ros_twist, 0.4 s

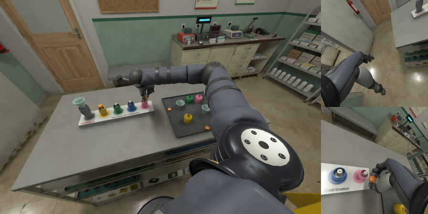R 585 -335 132, 0 0 -100, 59 -81 0, 19, tips 15 28 124, 24 61 126, 6 62 126, -10 41 61, -22 40 56. L 349 506 295, 0 0 -100, -100 0 0, 96, tips 15 12 123, 21 -106 124, 4 -106 125, -13 -107 122, -28 -104 102. Base. Head -41 45. Camera 112 -53 583, 54 -46 -70, -65 -76 0

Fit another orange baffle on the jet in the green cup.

right_twist: {linear: {x: 0.110, y: 0.166, z: 0.009}, angular: {x: 0.00, y: 0.00, z: 0.69}}
right_gripper: {position: 0.004}
right_thumb: {thumb_x: 0.000, thumb_y: 0.000, thumb_z: 0.000}
right_index: {index_x: 0.000, index_y: 0.000, index_z: 0.000}
right_middle: {middle_x: 0.000, middle_y: 0.000, middle_z: 0.000}
right_ring: {ring_x: 0.000, ring_y: 0.000, ring_z: 0.000}
right_little: {little_x: 0.000, little_y: 0.000, little_z: 0.000}
left_twist: {linear: {x: 0.000, y: 0.000, z: 0.000}, angular: {x: 0.00, y: 0.00, z: 0.00}}
left_gripper: {position: 0.096}
left_thumb: {thumb_x: 0.000, thumb_y: 0.000, thumb_z: 0.000}
left_index: {index_x: 0.000, index_y: 0.000, index_z: 0.000}
left_middle: {middle_x: 0.000, middle_y: 0.000, middle_z: 0.000}
left_ring: {ring_x: 0.000, ring_y: 0.000, ring_z: 0.000}
left_little: {little_x: 0.000, little_y: 0.000, little_z: 0.000}
cmd_vel: {linear: {x: 0.000, y: 0.000}, angular: {z: 0.000}}
head: {pan: 0.00, tilt: 0.00}
